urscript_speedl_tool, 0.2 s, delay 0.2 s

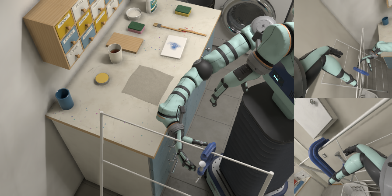R 131 968 461, 86 11 -50, -50 1 -87, 81, tips 13 -11 103, 18 89 104, 3 90 105. L 192 675 500, 0 100 0, 93 0 36, 81, tips 13 10 103, 18 -89 104, 3 -89 105. Camera 1290, -4 80 59, 100 5 0

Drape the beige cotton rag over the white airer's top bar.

speedl(in_tool([-0.036, -0.064, -0.152, 0.00, -0.25, -0.02]), a=5) # right
rq_move(27) # right
set_thumb([0.000, 0.045, 0.004]) # right
set_index([0.000, -0.065, 0.005]) # right
set_middle([0.000, -0.046, -0.003]) # right
speedl(in_tool([0.001, -0.001, 0.000, 0.00, 0.00, 0.00]), a=5) # left
rq_move(0) # left
set_thumb([0.000, 0.000, 0.000]) # left
set_index([0.000, 0.000, 0.000]) # left
set_middle([0.000, 0.000, 0.000]) # left
